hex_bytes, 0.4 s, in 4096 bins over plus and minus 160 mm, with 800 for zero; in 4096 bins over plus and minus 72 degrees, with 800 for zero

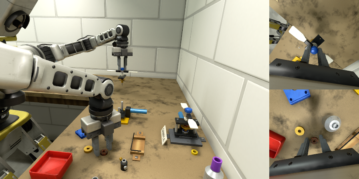R -92 346 402, 0 100 0, 77 0 63, 34. L -68 180 891, 0 100 0, 92 0 39, 23. Base. Camera 1210, 1 33 94, 100 -3 0

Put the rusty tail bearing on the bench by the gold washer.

8008016F2800800800B1A800800800800800800FFF800800800
